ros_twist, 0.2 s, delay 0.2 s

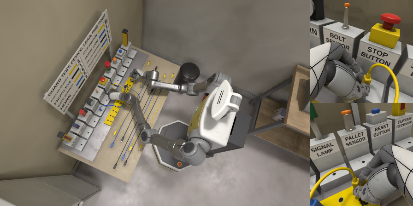R 690 -219 70, 46 53 -71, 77 -64 2, 1, tips 16 38 134, 17 62 136, 7 49 68, -11 46 60. L 780 -56 67, 46 -53 -71, -77 -64 -2, 2, tips 16 -37 134, 18 -61 135, 7 -48 67, -12 -47 60. Base. Camera 341 439 1580, 4 -34 -94, -91 -40 10

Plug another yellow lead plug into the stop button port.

right_twist: {linear: {x: 0.003, y: 0.001, z: -0.023}, angular: {x: 0.00, y: 0.00, z: 0.00}}
right_gripper: {position: 0.000}
right_thumb: {thumb_x: 0.000, thumb_y: 0.000, thumb_z: 0.000}
right_index: {index_x: 0.000, index_y: 0.000, index_z: 0.000}
right_middle: {middle_x: 0.000, middle_y: 0.000, middle_z: 0.000}
right_ring: {ring_x: 0.000, ring_y: 0.000, ring_z: 0.000}
left_twist: {linear: {x: 0.002, y: -0.002, z: -0.020}, angular: {x: 0.00, y: 0.00, z: 0.00}}
left_gripper: {position: 0.000}
left_thumb: {thumb_x: 0.000, thumb_y: 0.000, thumb_z: 0.000}
left_index: {index_x: 0.000, index_y: 0.000, index_z: 0.000}
left_middle: {middle_x: 0.000, middle_y: 0.000, middle_z: 0.000}
left_ring: {ring_x: 0.000, ring_y: 0.000, ring_z: 0.000}
cmd_vel: {linear: {x: 0.000, y: 0.000}, angular: {z: 0.00}}
